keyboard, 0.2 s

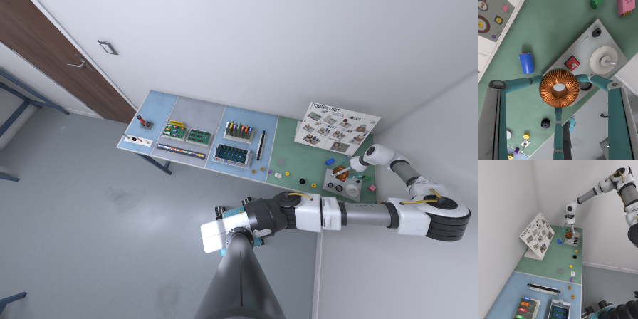R 630 967 285, 0 100 0, -11 0 -99, 76, tips 0 -42 198, 40 24 199, -38 23 199. Base. Camera 1926, -1 93 36, 100 1 0

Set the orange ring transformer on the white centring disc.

> d33 r4 s33 x15
